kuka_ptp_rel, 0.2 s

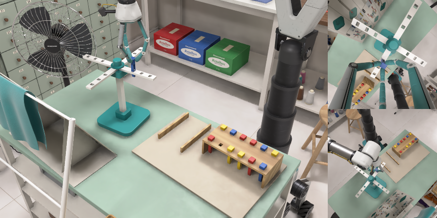R joints 107 47 -107 76 -78 89 11, 601 -278 304, 0 0 -100, -96 -27 0, 15, tips 0 -11 199, 14 9 199, -12 7 199. Torso joints 516. Base. Camera 1234 598 907, -52 -60 -61, -74 67 -2

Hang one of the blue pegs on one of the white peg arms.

PTP_REL {A1 -1.73, A2 0.17, A3 -0.16, A4 0.37, A5 -0.82, A6 -1.76, A7 0.23}
GRIP(0.2)
